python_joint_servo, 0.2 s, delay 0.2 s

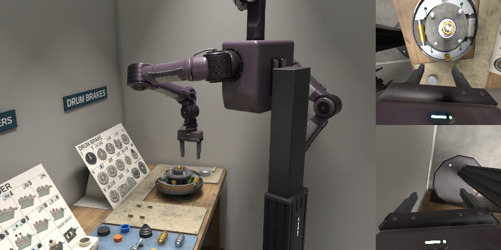R joints -56 1 0 91 0 -35 135, 27 -234 726, 0 -1 -100, -71 71 -1, 110. L joints 84 31 -114 119 -69 -17 -77, 323 101 1001, 0 1 -100, 95 30 0, 70. Torso joints 924. Base. Camera -676 1167 1502, 67 -70 -24, -73 -68 -2
right.servo_j([-0.976, 0.011, 0.009, 1.596, -0.005, -0.618, 2.364])
right.gripper.move(0.110)
left.servo_j([1.463, 0.547, -1.983, 2.074, -1.206, -0.302, -1.342])
left.gripper.move(0.070)
torso.move(0.924)
base.move(0.000, 0.000, 0.000)

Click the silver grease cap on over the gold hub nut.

right.servo_j([-0.977, 0.011, 0.009, 1.596, -0.005, -0.617, 2.364])
left.servo_j([1.367, 0.241, -1.955, 1.796, -1.196, -0.288, -1.331])
